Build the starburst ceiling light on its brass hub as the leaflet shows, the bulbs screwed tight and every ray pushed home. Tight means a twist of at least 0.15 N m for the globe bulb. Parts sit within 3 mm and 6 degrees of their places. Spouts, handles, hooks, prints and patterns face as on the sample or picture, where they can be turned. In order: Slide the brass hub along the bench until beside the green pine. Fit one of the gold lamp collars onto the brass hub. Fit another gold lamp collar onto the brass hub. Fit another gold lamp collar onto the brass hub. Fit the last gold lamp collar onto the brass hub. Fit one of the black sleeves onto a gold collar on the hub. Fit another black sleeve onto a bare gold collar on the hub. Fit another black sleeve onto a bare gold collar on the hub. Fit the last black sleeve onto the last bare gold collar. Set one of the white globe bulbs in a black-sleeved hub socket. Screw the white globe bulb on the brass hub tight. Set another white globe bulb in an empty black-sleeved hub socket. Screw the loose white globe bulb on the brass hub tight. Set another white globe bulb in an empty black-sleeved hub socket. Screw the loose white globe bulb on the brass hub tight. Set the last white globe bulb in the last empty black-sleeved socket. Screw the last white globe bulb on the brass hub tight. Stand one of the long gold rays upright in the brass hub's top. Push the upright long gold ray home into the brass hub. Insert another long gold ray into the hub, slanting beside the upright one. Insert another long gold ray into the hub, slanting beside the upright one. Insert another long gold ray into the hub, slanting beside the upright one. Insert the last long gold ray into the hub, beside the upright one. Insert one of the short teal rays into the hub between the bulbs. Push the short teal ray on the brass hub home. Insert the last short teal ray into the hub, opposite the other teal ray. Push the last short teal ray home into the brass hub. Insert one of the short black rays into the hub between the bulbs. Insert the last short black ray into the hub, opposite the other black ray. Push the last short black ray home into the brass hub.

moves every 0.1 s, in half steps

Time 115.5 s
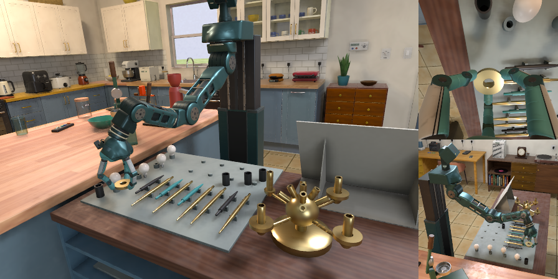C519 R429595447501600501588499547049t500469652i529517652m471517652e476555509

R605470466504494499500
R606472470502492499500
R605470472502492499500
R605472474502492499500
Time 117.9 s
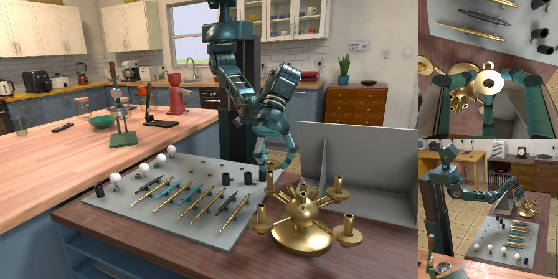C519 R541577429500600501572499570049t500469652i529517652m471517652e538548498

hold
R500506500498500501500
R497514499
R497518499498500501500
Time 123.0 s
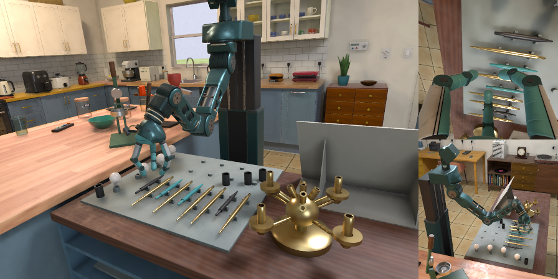C519 R449586449495599491578509562046t500469652i527516653m473516652e489569514

R395512528494506502500
R396514530494506502500
R396512530494506502500
R396512530495506504500
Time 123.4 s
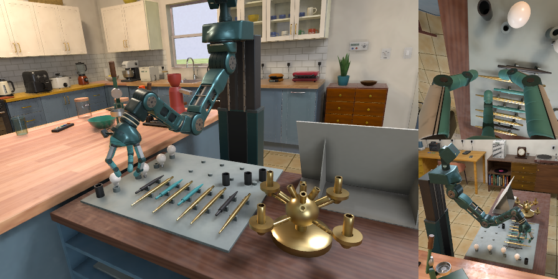C519 R427589455494599488581512558046t500469652i527516653m473516652e478568519

R396512530495506504500
R399516533492506502500
R407520530492506502500
R420528526494504502500
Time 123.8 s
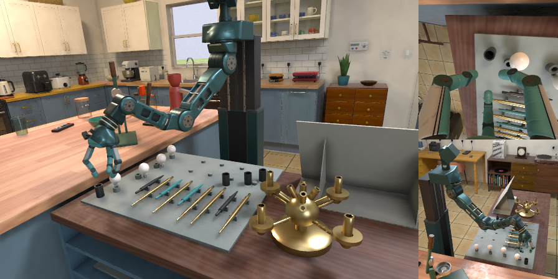C519 R406592461492598484583516554046t500469652i527516653m473516652e468564524

R449536517497504503500
R475536508
R492526502
R498508501498500501500
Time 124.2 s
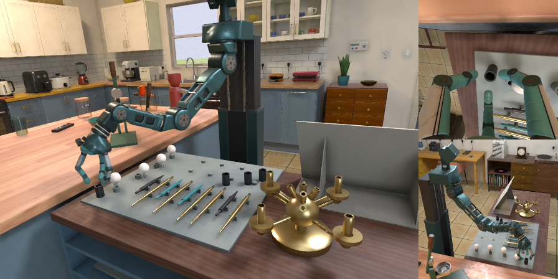C519 R398599464491598482584517552046t500469652i527516653m473516652e465564526

hold
hold
R502506499
R502512499
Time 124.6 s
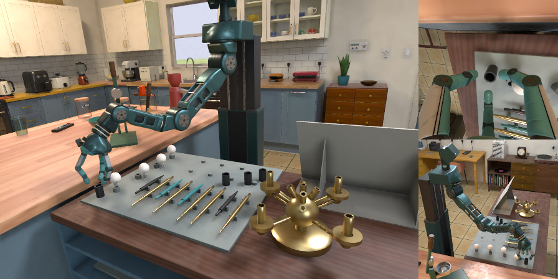C519 R398599464491598482584518552046t500469652i527516653m473516652e465564526

R502520499
R500524500
R500526500501500502500
R500524500
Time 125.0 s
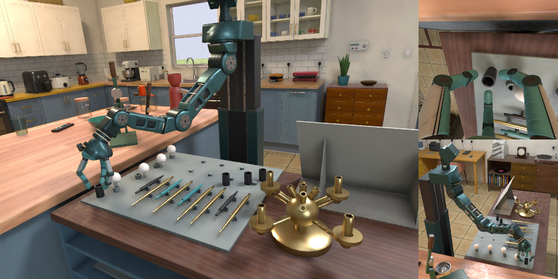C519 R399604464490598482584518552046t500469652i527516653m473516652e466566527

R502520499
R500514500
R500508500
hold
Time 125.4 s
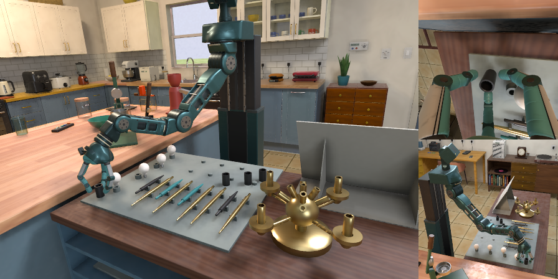C519 R399607464490598482583518552046t500469652i527516653m473516652e467567527

hold
hold
Rt500505500i496497500m504498500
hold
Rt500505500i495497500m504498500
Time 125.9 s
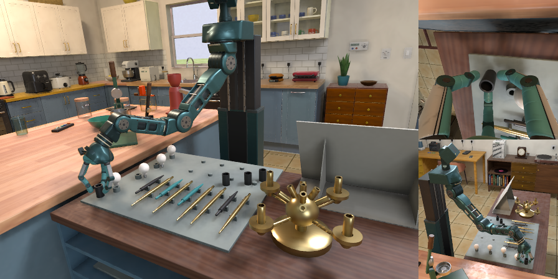C519 R399607464490598482583518552038t500473652i524514653m476514652e467567527

Rt500505500i495497500m504498500
Rt500505500i495497500m504498500
Rt500505500i495497500m504498500
Rt500505500i495497500m504498500
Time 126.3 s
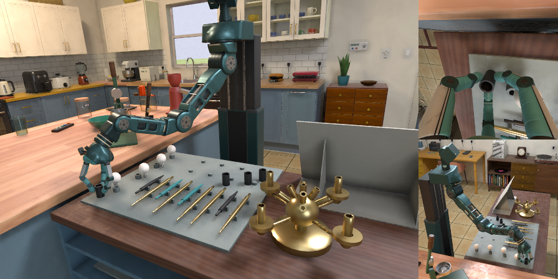C519 R399607464490598482583518552027t500479653i518511653m480511652e467567527

Rt500505500i495497500m504498500
Rt500499500i500500499m504497500
Rt500504498i494496497m505497498
Rt500513494i483490491m514492492
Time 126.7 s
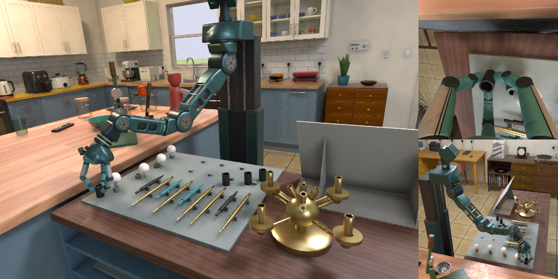C519 R399607464490598482583518552023t500480653i517510653m483510653e467567527

R500498500t500517492i479488488m518489489
R500484500
R500466500
R503444497
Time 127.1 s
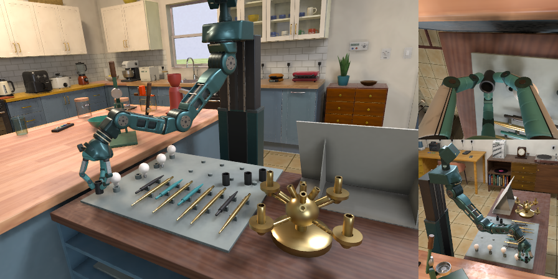C519 R399603464490598482583518552021t500482652i516509652m483510652e466566527

R510426491500498500500
R525416473498496501500
R540414455498494501500
R552416445498492501500
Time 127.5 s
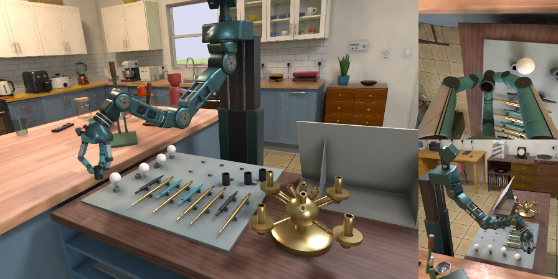C519 R405585457490597480582520554021t500482652i516509652m483510652e466561522

R555420444497490503500
R557422443497490503500
R558422445496490501500
R559420447496490501500
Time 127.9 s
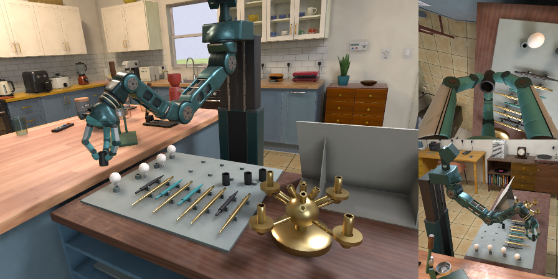C519 R417569445490597477577523560021t500482652i516509652m483510652e470554514

R561422449496490501500
R563422448494490502500
R563422448494490502500
R564422450495490504500
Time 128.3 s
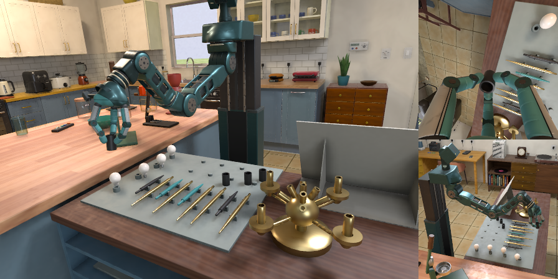C519 R430552434490596473572526564021t500482652i516509652m483510652e474545505

R564422452495490504500
R565424454494490502500
R565422456494490502500
R565422456495490504500
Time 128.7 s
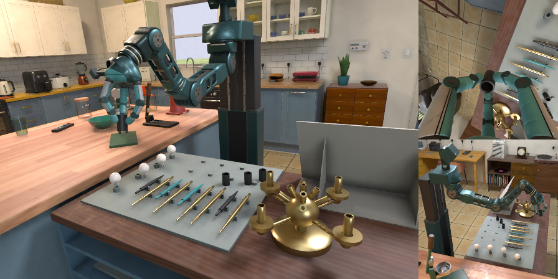C519 R442538425490594469567530568021t500482652i516509652m483510652e480535498

R568422457495490504500
R565426460493490504500i481488489
R558434466492490502500i481488489
R546448474494494502500i481488489
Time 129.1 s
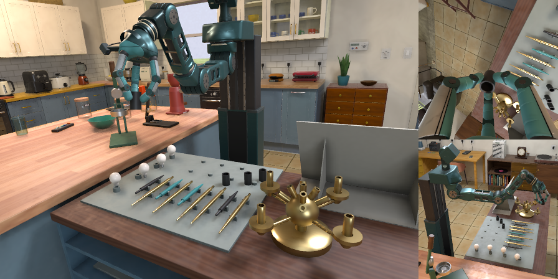C519 R457521416490593464561535571021t500482652i516509652m483510652e488523492

R532462481496496501500i481487489
R517480488i481487489
R505494496i481487489
Ri481487489
Ri481487489
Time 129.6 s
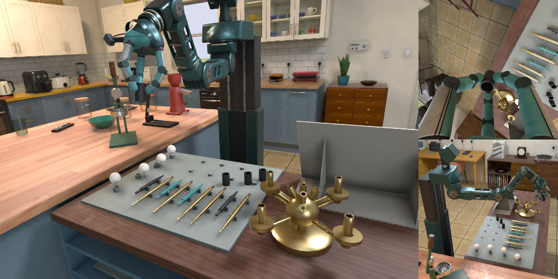C519 R460517414490592462560536572021t500482652i516509652m483510652e490519491

Ri481487489
Ri481487489
R500496500i481487489
R500484500i481487489e500484500
R500466500i481487489e500466500
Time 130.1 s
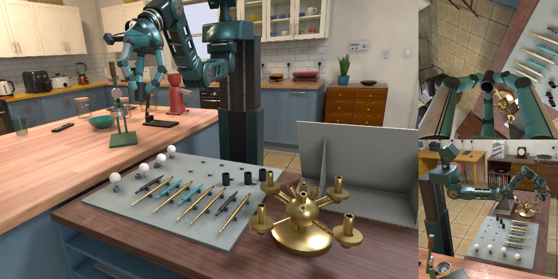C519 R460516414490592462560536572021t500482652i516509653m483510652e490517491

R501452502i481487489e500452500
R501446502i482487489e500446500
R500444500i482487489e500444500
R500452500i482487489e500450500
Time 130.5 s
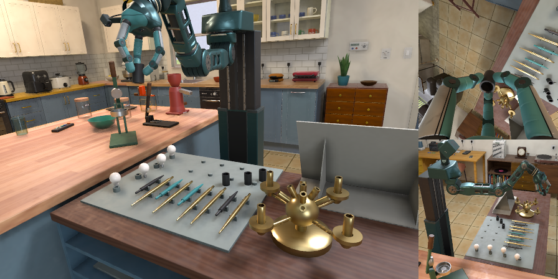C519 R460506414490592462560536572021t500482652i516509653m483510652e490506491

R500458500i482487489e500456500
R500466500i482487489e501464502
R500480500i482487489
Ri482487489
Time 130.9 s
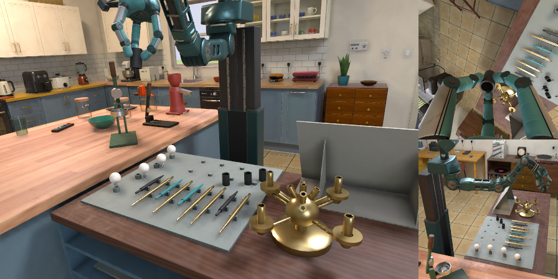C519 R460497414490592462560536572021t500482652i516509653m483510652e490499491

Ri482487489
Ri482487489
Ri482487489
Ri482487488
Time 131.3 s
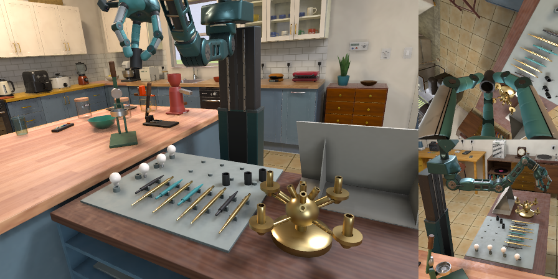C519 R460498414490592462560536572021t500482652i516509653m483510652e490499491

Ri482486488 B500500498
Ri482486489 B499500494
Ri482487489 B498500487
Ri482486489 B497500480
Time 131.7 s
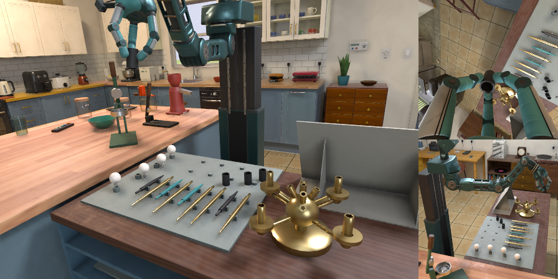C519 R456498416489592463562536570021t500482652i516509652m483510652e489499492

R499498503i482486489 B496500474
R497498503i482486489m518489490 B495500468
Ri482486489m518489490 B494500462
Ri482486489m518489490 B494500456
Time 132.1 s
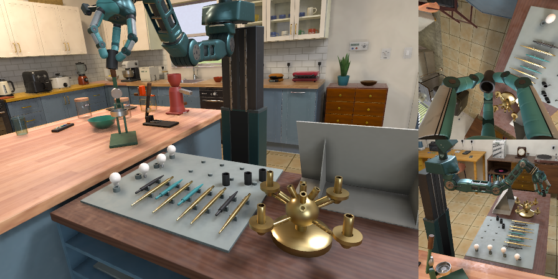C519 R440497426485592464568536564021t500482652i516509653m483510652e481499497

R498498501i482486488 B493500451
Ri482486488 B492500445
Ri482486488 B491501440
R499500503i482486489m518489490 B490501436
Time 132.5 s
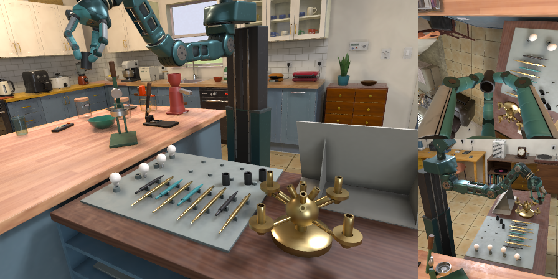C519 R416497445479592467578536552021t500481652i516509652m483510652e469499508

Ri482486489m518489490 B489501432
R500500503i482486488 B489501429
Ri482486488m518489489 B489501424
Ri482486488m517489489 B489501421
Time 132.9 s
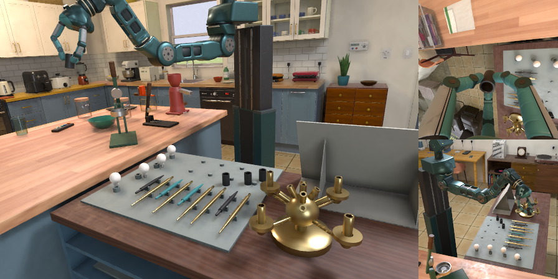C519 R390497476473592472587536534021t500481652i516509652m483510652e455499526

Ri482486488 B488501419
Ri482486489m517489490 B487501417
Ri482486488m517489490 B487501415
Ri482486488m517489490 B487501413
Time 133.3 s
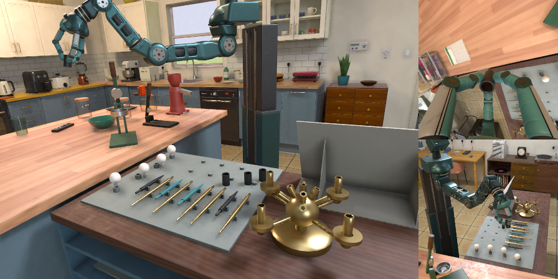C519 R369497517467592480593536511021t500481652i516509652m483510652e445499549

R502498501i482486488m517489490 B487501412
Ri482486488m517489490 B487501412
Ri482486488m517489490 B487501413
Ri482485488m517489490 B487501413
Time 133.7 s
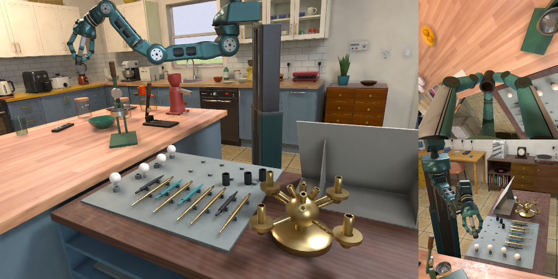C519 R359498564463592489592536487021t500481652i516509652m483510652e441499576

Ri482485488m517489490 B487501414
Ri482485488m517489490 B487501416
Ri483485488m517489490 B488501418
Ri483485488m517489490 B488501420
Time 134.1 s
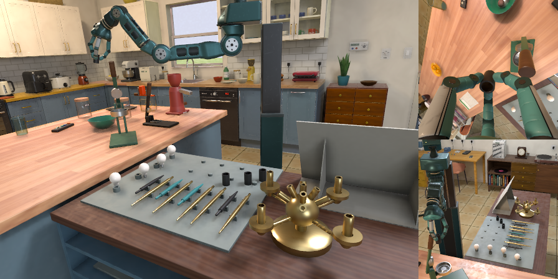C519 R361497610461592498586536465021t500481652i516509652m483510652e443499602

Ri483485488m517489490 B489501423
Ri483485488m517489490 B489501427
Ri483485488m517489490 B489501431
Rt501515493i483485488m517489490 B490501435
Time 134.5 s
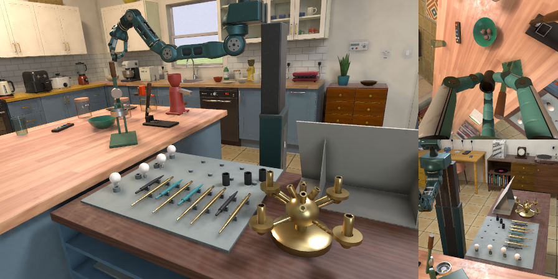C519 R372497649462592507577536447021t500481652i516509652m483510652e450499623

Rt501515493i483485488m517489490 B491501440
R500500498t501515493i483485489 B492501445
Rt501515493i483485489 B492501450
R499500496t501515493i483485489m517489491 B493501455
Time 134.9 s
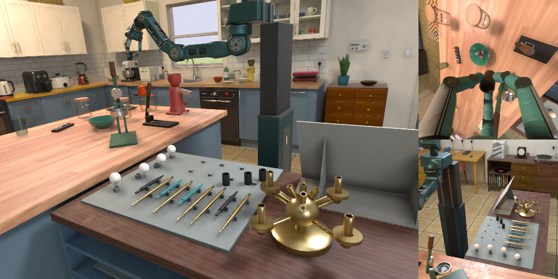C519 R385497675463592513568536436021t500481652i516509652m483510652e459499639

Rt501515493i483485489m517489491 B494501461
Rt501515493i483485489m517489491 B496501467
Rt501515493i483485489m517489490 B496501473
R497500499t501515493i483485489m517489490 B497501479
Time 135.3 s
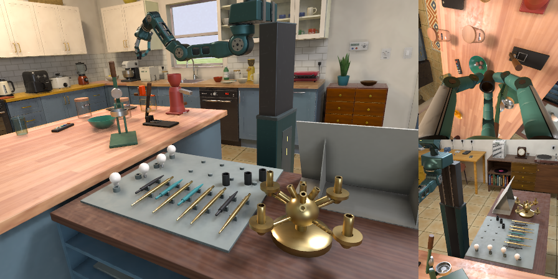C519 R395497689464592516561536430021t500482652i516509652m483510652e465499647

Rt501515493i483485489m517489490 B498501486
R498500496t501515493i483485489m517489490 B499501492
Rt501515493i483485489m517489490 B498501497
Rt501515493i483485488m517489490 B491501501
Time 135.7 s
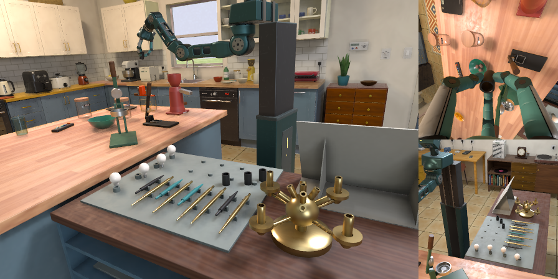C519 R397498692465592517560536428021t500482652i516509652m483510652e467499649

Rt501515493i483485488m517489490 B481500505
Rt501515493i483485489m517489490 B469500511
Rt501515493i483485489m517489490 B459500516
Rt501515493i483485489 B450499517
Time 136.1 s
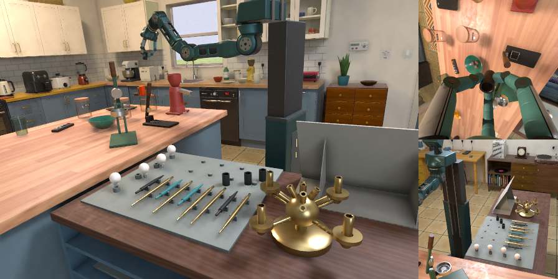C519 R406498681465592516561536429021t500482652i516509652m483510652e476499640

Rt501515493i483485489 B443499519
Rt501515493i483485489 B438499520
R500500500t501515493i483485489 B434498520
Rt501515493i483485489m517489491 B431498521
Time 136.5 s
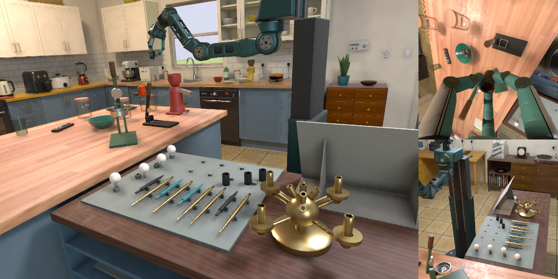C519 R423498655464592514565536433021t500482652i516509652m483510652e494499620

Rt501515493i483485489m517489491 B431498519
R504496500t501515493i483485489m517489491 B433498517
R503498501i483485488m517489490 B436498517
Rt501515493i483485489m517489490 B441498515
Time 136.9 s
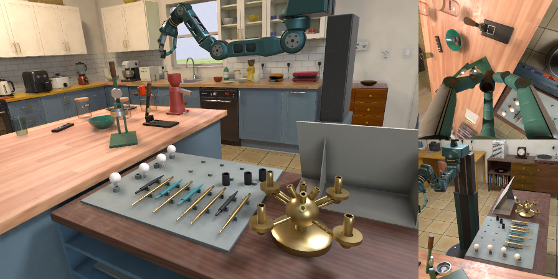C519 R443497630463592513568536436021t500482652i516509652m483510652e515499599

Rt501515493i483485489m517489490 B449498512
Ri483484488m517489490 B457499509
Ri483484488m516489490 B467499505
Rt501515493i483484489m516489491 B477499504
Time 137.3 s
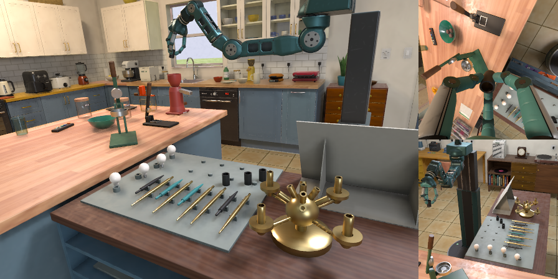C519 R455497616462592512570536438021t500481652i516509652m483510652e530499586

Ri483484489m516489491 B488499502
Ri483484489m516489491 B496499506
Ri483484488m516489490 B501499520
R494504500i483484488m516489490 B501499539
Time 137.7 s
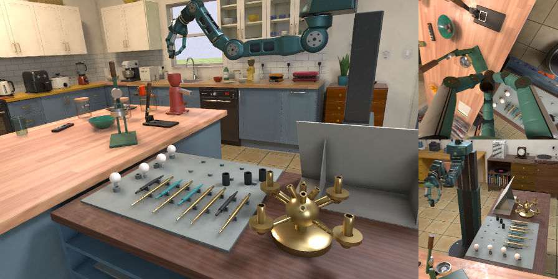C519 R453497610462592510572536441021t500482652i516509652m483510652e531499582

Rt501516492i482483487m518488489 B500499554
R501496489502498499500t501516493i483484489m516489491 B500499559
Rt501516493i483484489m516489491 B500499555
Rt501515493i483484489m516489491 B500499541
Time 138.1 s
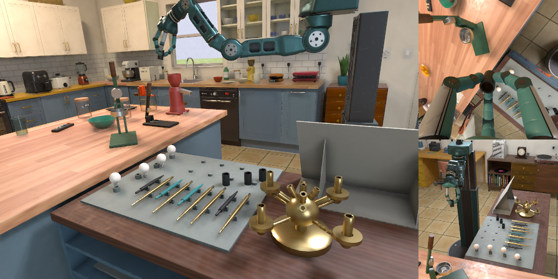C519 R445497578461592504581536454021t500482652i516509653m483510652e527499565

Rt501515492i483484488m516489490 B500499521
R499502510t501516492i482484488m517489490
R499502510t501516492i482484487m517489490 B500499500
Rt501515493i483484488m516489491 B500499502
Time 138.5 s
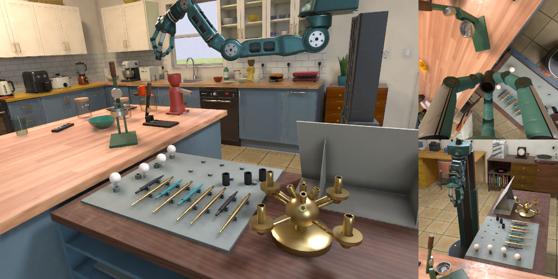C519 R444497576461592503582536456021t500482652i516509652m483510652e526499561

Rt501515493i483484488m516489491 B500499505
R502498496500502500500t501515493i483484489m516489491 B500499508
Rt501515493i483484489m516489491 B500499510
Ri483484488m516489490 B500499511
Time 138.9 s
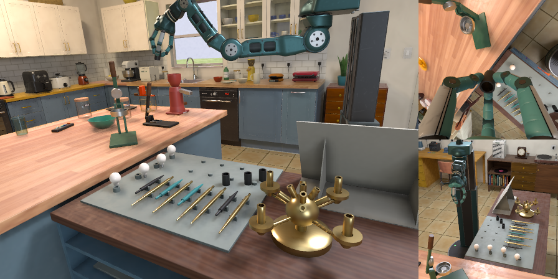C519 R444497571461592502583536457021t500482652i516509652m483510652e526499559

Rt501515493i483484488m516489491 B500499512
Rt501515493i483484488m516489491 B500499513
Rt501515493i483484488m516489491 B500499514
Rt501515493i483484488m516489491 B500499515
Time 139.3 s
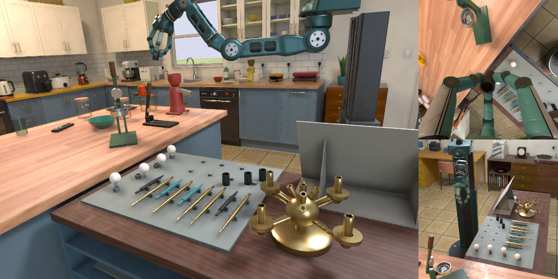C519 R443497564461592501585536460021t500482652i516509652m483510652e525499555

Rt501515493i483484488m516489491 B500499516
Rt501515493i483484488m516489491 B500499517
Rt501515493i483484488m516489491 B500499517
Rt501515493i483484488m516489491 B501499518
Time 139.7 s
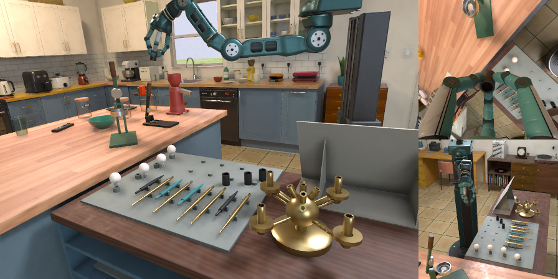C519 R443497555461592499586536465021t500482652i516509652m483510652e525499550

Rt501516493i483484488m516489491 B501499518
Rt501516493i483484488m516489491 B500499519
Rt501516492i483484488m516489491 B500499518
Rt501516492i483484488m516489491 B500499517
